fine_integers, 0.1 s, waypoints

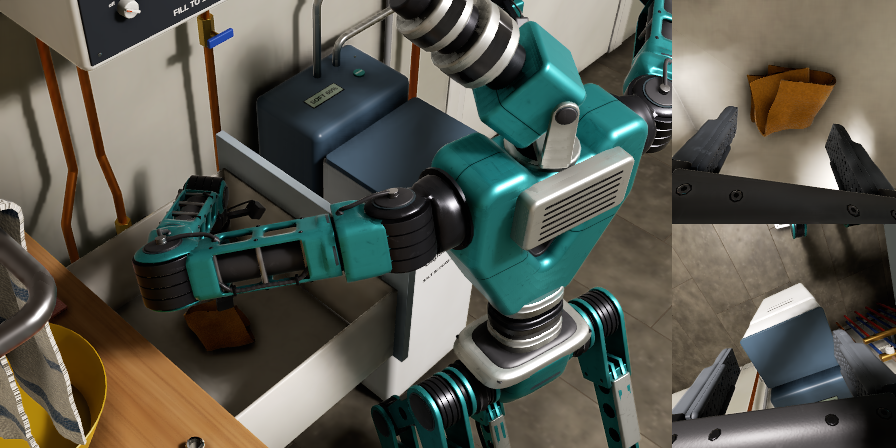R 380 -195 1018, 0 0 -100, 0 100 0, 94. L 405 341 747, 0 0 -100, -99 17 0, 89. Camera -669 788 2041, 59 -38 -71, -54 -84 0
37965,-19493,101840,1,31410,3,9400,40497,34072,74695,-20260,23988,36,8865

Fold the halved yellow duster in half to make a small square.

38024,-19513,101802,4,31413,2,9400,42230,35084,72073,-20175,24051,-45,8338
